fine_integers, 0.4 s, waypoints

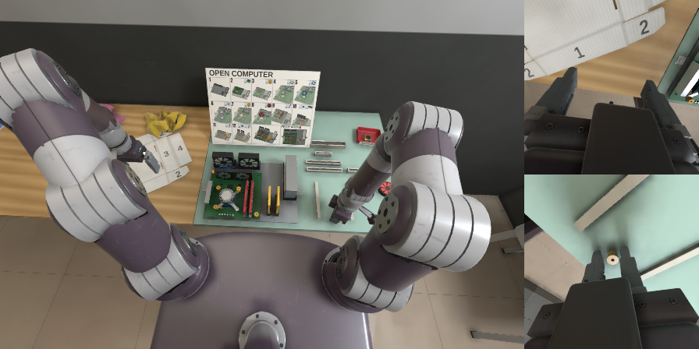R 284 -248 11, -1 0 -100, 90 -44 -1, 26. L 369 425 152, 1 0 -100, 0 -100 0, 94. Base. Camera 8 4 799, 48 2 -88, 5 -100 0
28359,-24757,1134,-26600,-16575,85,2563,36913,42487,15210,-31388,-2,-86,9400,0,0,0

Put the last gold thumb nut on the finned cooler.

28370,-24755,1177,-26687,-16524,28,0,36942,42450,15214,-31420,2,19,9400,-44,19,0
